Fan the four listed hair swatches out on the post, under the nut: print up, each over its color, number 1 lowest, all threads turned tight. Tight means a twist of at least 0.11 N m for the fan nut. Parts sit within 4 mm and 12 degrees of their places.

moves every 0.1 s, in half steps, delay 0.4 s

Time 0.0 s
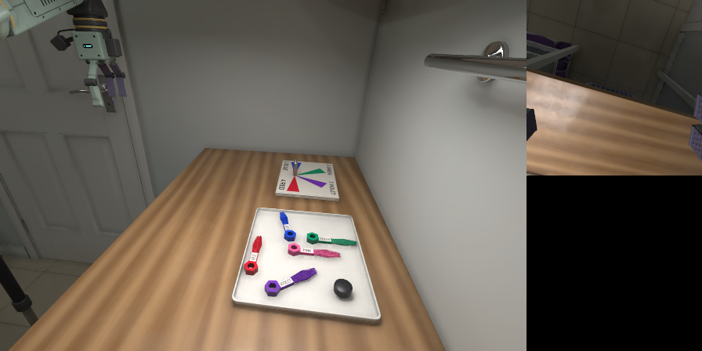C527 R405533413500600500485500599120e393507331

hold
B504500500
B514499500
B529497500
B543496500
B554495500
B560494500
B561494500
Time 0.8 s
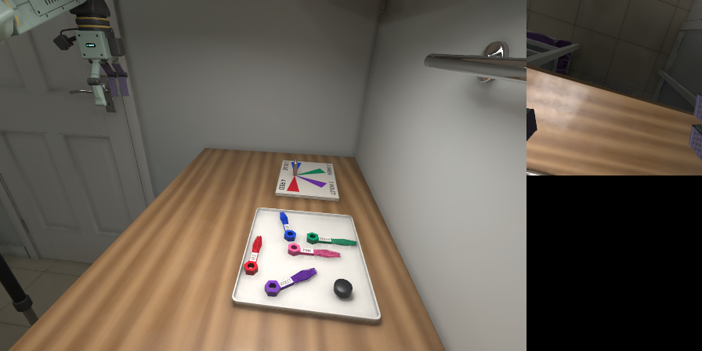C527 R410532413500600500485500599120e399507331

B559495500
B555495500
B547496500
B536496500
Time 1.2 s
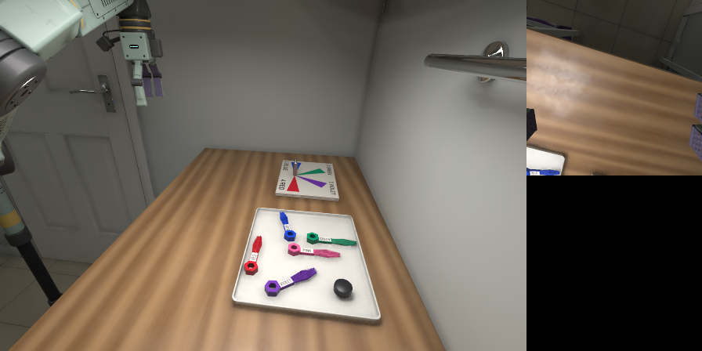C527 R436533414500600500485500599120e423507332

B521498500
hold
hold
hold
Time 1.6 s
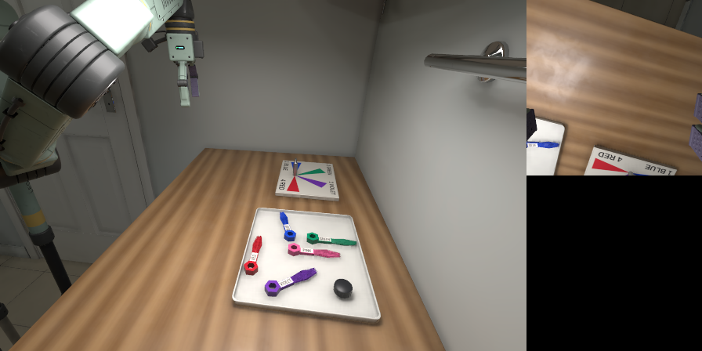C527 R457533416500600500485500599120e444508334

hold
hold
hold
R508506494500506500460
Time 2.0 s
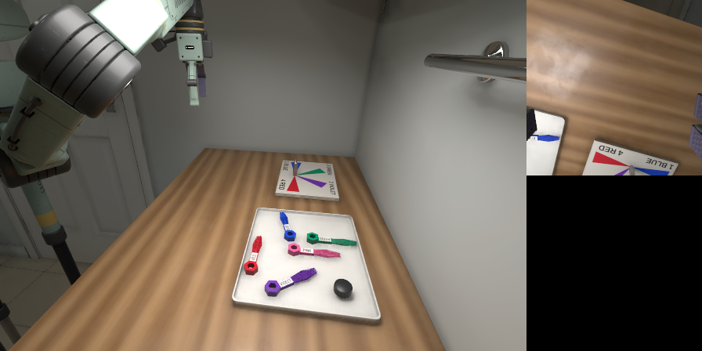C527 R457533416500600500485500599120e446507334

R521516481500516500460
R542534462500534500460
R563550443500550500460
R576562431500560500460
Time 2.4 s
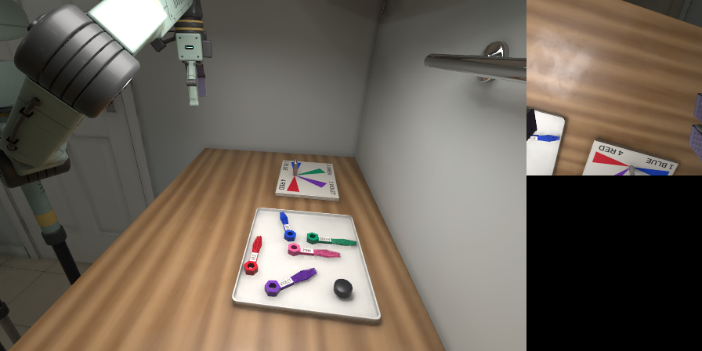C527 R458533415500600500486500599119e445508333

R584570424500566500460
R589574421500570500460e473520454
R588572422500570500460e477518462
R587572421500572497463
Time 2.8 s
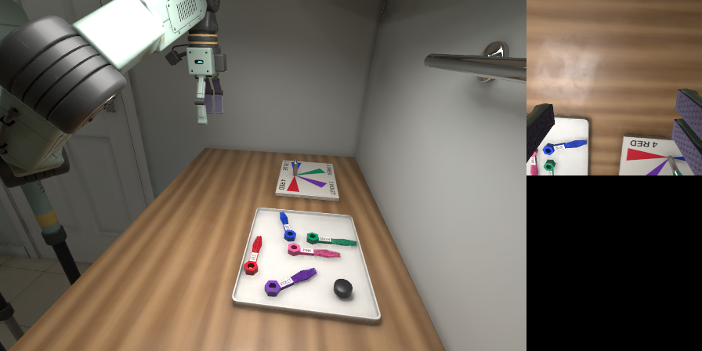C527 R470543405500600500519500598089e442512325

R588574420500572497500
R591574419498572499500
R587572424498568499500
R581568427500564497500
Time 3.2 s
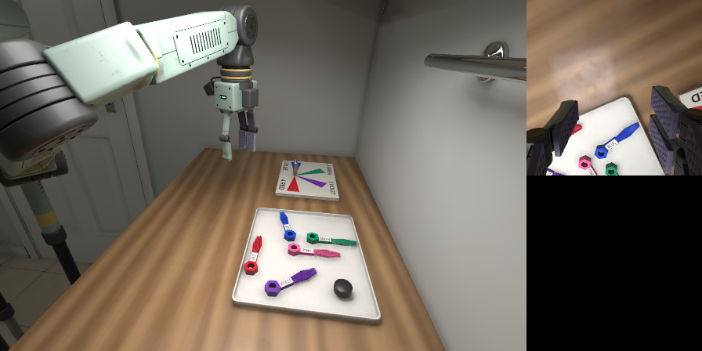C527 R489559388499600500565500576052e438517316

R571558437500556497500
R550538456500540497500
R529522477500522497500
R512508492498510499500
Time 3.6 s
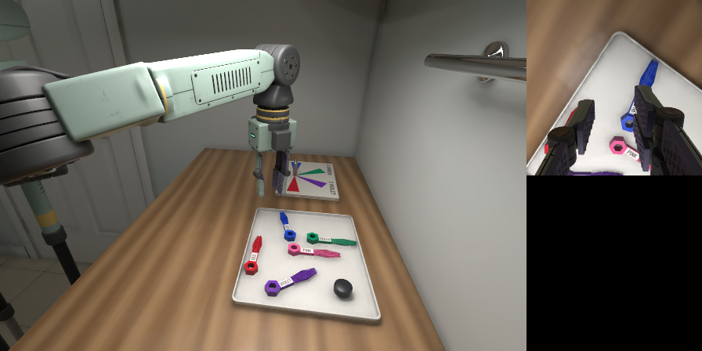C527 R508574372499600500594501534034e439523314

hold
hold
hold
hold
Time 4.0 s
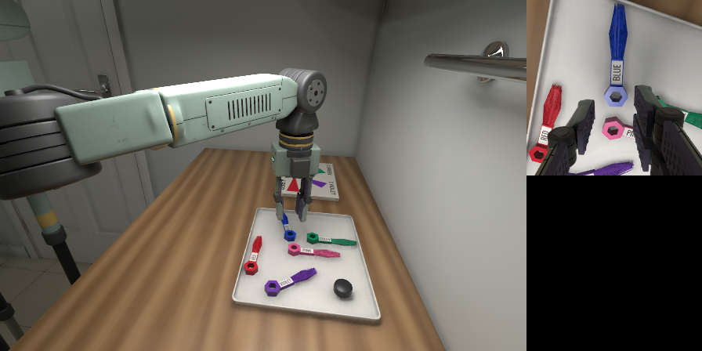C527 R515580365499600500599501514034e441526314

R501516498
R500530497
R500538497500502500500
R500536497
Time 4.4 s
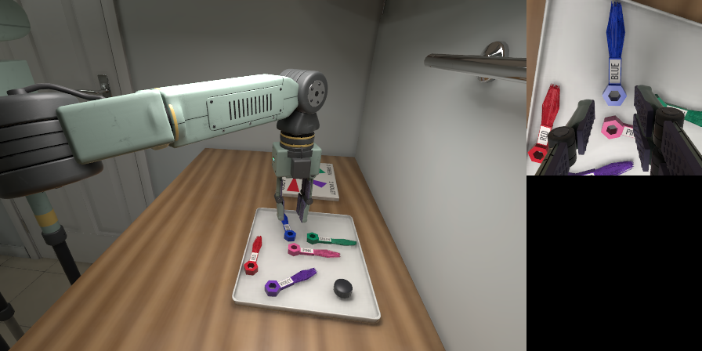C527 R515580365500600500599500514034e441525314

R500534497500502500500
R500530500
R500524500
R500518500
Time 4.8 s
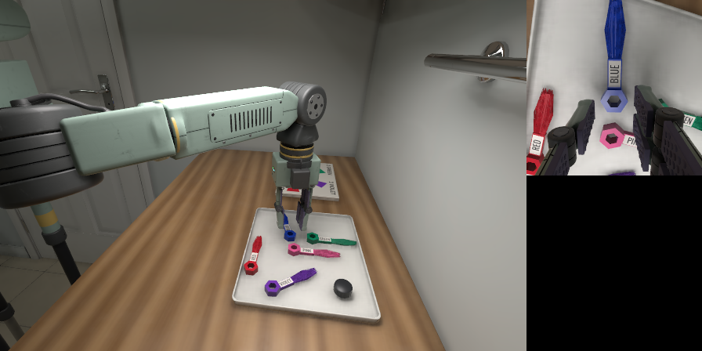C527 R515587365500600500599500513034e441529313

R500510500
hold
hold
hold
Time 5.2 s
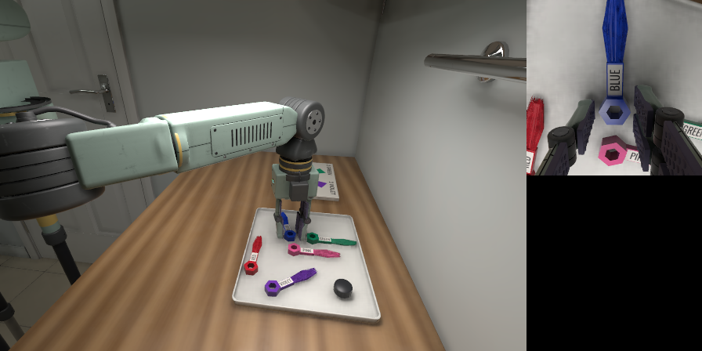C527 R515592365500600500599500513034e441531313

R500500500501500498484
hold
R500500500500500500500
hold
hold
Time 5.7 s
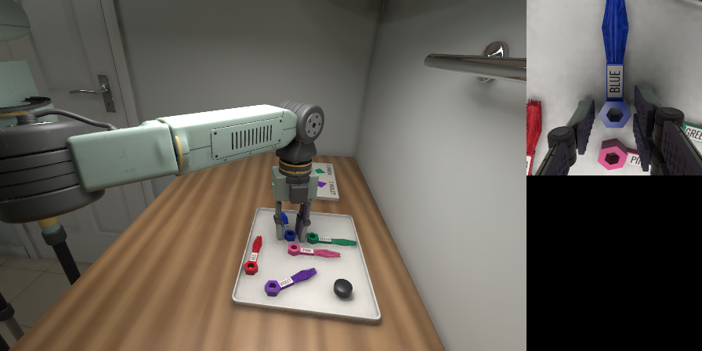C527 R515593365500600500599500513033e441531312

hold
hold
R500500500500500500504
hold
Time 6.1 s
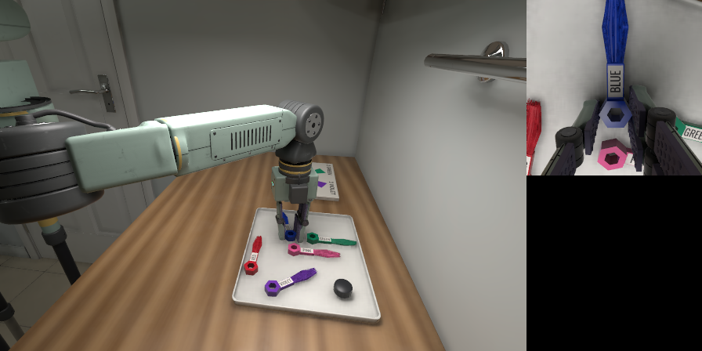C527 R515593365500600500599500513024e441531312

hold
hold
hold
R500486500
R501468506
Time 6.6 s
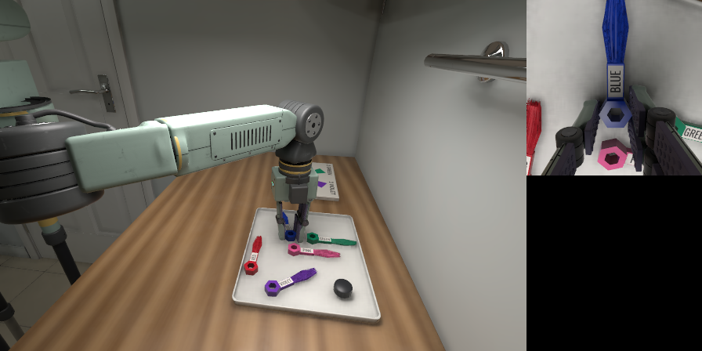C527 R515593365500600500599500513024e441531312

R504442524500502500500
R507424548500506500500
R512420580500510500500
R515434607499512502500
R518460625500514500500
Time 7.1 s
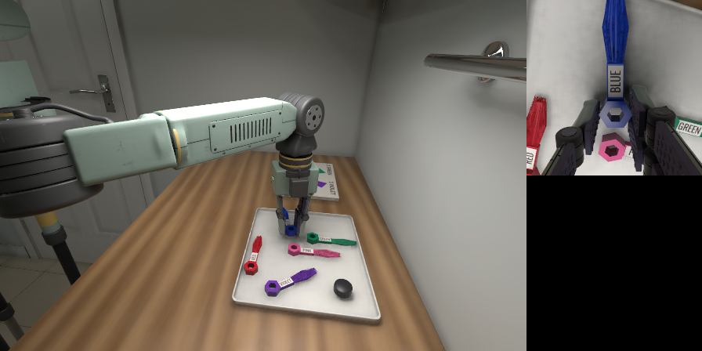C527 R515586367500600500599500512024e441528314

R520484626500514500500
R518498625501514498500
R518500625500514497500
R518500625500514497500
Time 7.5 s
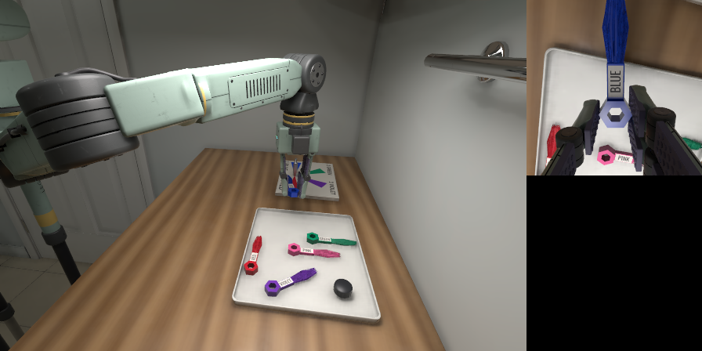C527 R518573388500600500600500504024e450521329

R518500625501514498500
R518502616501514498500
R517502605501512498500
R511502577501508498500
